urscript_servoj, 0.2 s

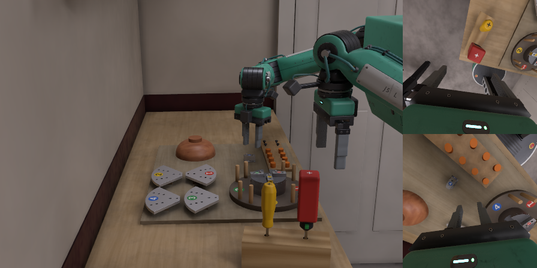R joints 65 36 -72 115 -108 99 29, 501 -123 107, 1 1 -100, -71 71 0, 36. L joints 49 74 -26 123 94 -115 44, 430 417 277, 0 0 -100, 0 -100 0, 110. Torso joints 692. Base. Camera 743 1322 635, -5 -95 -32, -100 6 -2
servoj([1.1362, 0.6351, -1.2622, 2.0069, -1.8829, 1.7336, 0.5024]) # right
rq_move(172) # right
servoj([0.8515, 1.2960, -0.4612, 2.1443, 1.6400, -2.0090, 0.7607]) # left
rq_move(0) # left
set_torso([0.692])
set_base([0.000, 0.000, 0.0000])

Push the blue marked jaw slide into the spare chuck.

servoj([1.0817, 0.7069, -1.2140, 2.0318, -1.8973, 1.7404, 0.8580]) # right
set_base([0.000, 0.000, 0.0002])
